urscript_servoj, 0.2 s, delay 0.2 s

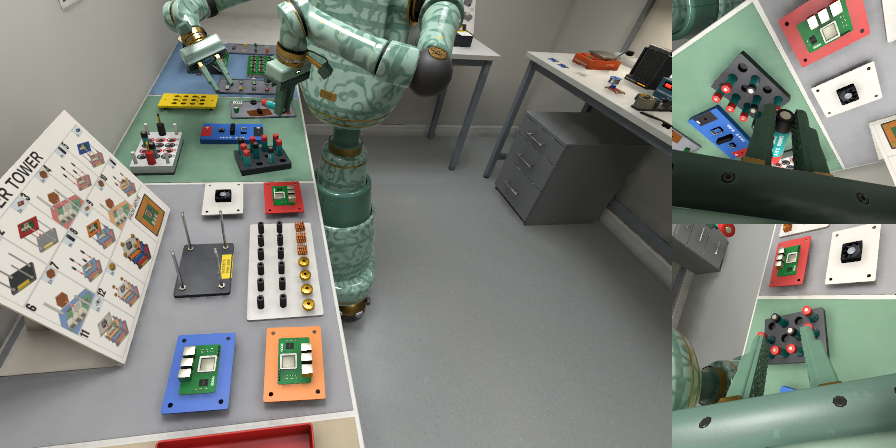R joints 21 67 -27 122 -96 70 -44, 369 -205 1084, 12 75 -65, 86 -41 -31, 32. L joints 77 24 -75 108 116 -110 26, 400 26 1097, -1 -21 -98, 100 -1 0, 17. Torso joints 441. Base. Camera 1085 573 1488, -67 -35 -65, -53 84 9
servoj([0.3747, 1.1696, -0.4690, 2.1294, -1.6806, 1.2293, -0.7722]) # right
rq_move(181) # right
servoj([1.3394, 0.4209, -1.3037, 1.8826, 2.0262, -1.9244, 0.4554]) # left
rq_move(216) # left
set_torso([0.441])
set_base([0.000, 0.000, 0.0000])

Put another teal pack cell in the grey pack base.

servoj([0.3222, 0.8255, -0.4593, 1.9485, -1.4914, 1.1596, -1.2543]) # right
servoj([1.3372, 0.4233, -1.3016, 1.8823, 2.0259, -1.9230, 0.4516]) # left
rq_move(234) # left
set_base([0.000, 0.000, 0.0002])
